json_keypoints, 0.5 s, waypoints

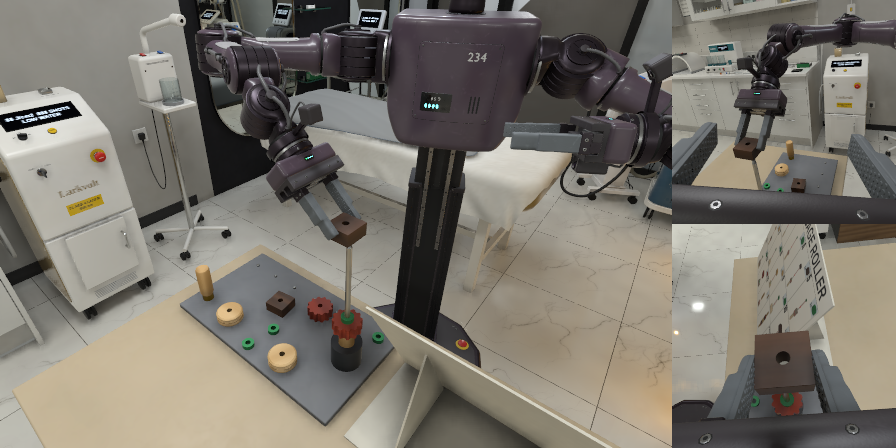R 526 -144 1125, 32 67 -67, 90 -43 0, 45. L 449 84 1259, -4 -100 -7, -98 6 -21, 110. Base. Camera 1015 -24 1448, -81 -21 -54, -26 97 1
{"right": {"points": [487.8, -224.7, 1205.1, 496.7, -130.0, 1125.0, 555.4, -157.8, 1125.0]}, "left": {"points": [453.9, 203.2, 1267.8, 385.1, 87.4, 1245.9, 512.0, 79.8, 1273.0]}, "base": [0.0, 0.0, 0.000]}

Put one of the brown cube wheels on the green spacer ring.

{"right": {"points": [482.2, -219.4, 1082.1, 495.5, -126.6, 1002.3, 545.1, -150.1, 1002.2]}, "left": {"points": [454.5, 203.3, 1267.8, 385.8, 87.4, 1245.6, 512.7, 79.9, 1272.8]}, "base": [-0.2, -0.1, 0.000]}
